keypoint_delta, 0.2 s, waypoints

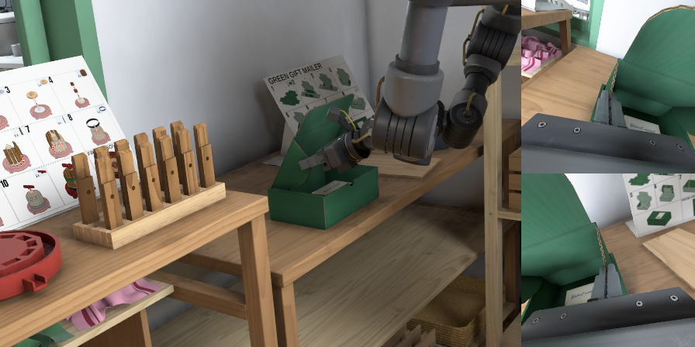R 193 462 1729, -69 38 62, 69 5 72, 2. L 58 453 1573, -77 38 52, 54 -6 84, 2. Base. Camera 1331, -3 28 96, 100 10 0

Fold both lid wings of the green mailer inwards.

R518536499488465503480463497 L507533484495467511498465519 B500500500
